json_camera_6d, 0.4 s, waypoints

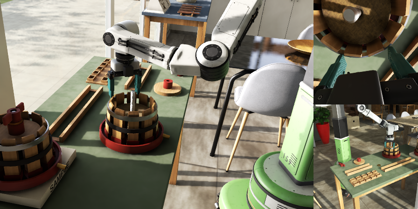R -120 -48 1249, -6 88 46, -91 14 -39, 91. Base. Camera 692, 7 -88 -47
{"arm": {"position": [-0.120, -0.048, 1.249], "rotation": [0.407, 0.445, -0.798, -0.911, 0.138, -0.388], "gripper": 0.091}, "base": [0.000, 0.000, 0.000]}

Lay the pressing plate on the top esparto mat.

{"arm": {"position": [-0.099, -0.089, 1.267], "rotation": [0.375, 0.453, -0.809, -0.925, 0.121, -0.361], "gripper": 0.058}, "base": [0.000, 0.000, 0.000]}
